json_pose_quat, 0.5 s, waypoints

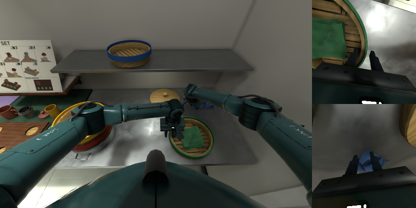R 640 -259 45, 30 -37 -88, 76 65 -1, 35. L 418 -76 60, 0 -1 -100, -1 100 -1, 35. Base. Head 0 46. Camera 110 0 611, 70 0 -72, 0 -100 0
{"right": {"position": [0.640, -0.259, 0.045], "rotation": [0.222, 0.403, 0.881, -0.107], "gripper": 0.035}, "left": {"position": [0.418, -0.076, 0.060], "rotation": [0.002, 0.007, -1.000, 0.003], "gripper": 0.035}, "base": [0.000, 0.000, 0.000], "head": [-0.001, 0.800]}

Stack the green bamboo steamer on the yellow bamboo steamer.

{"left": {"position": [0.418, -0.076, 0.039], "rotation": [-0.003, 0.006, -1.000, 0.003]}, "head": [0.002, 0.798]}
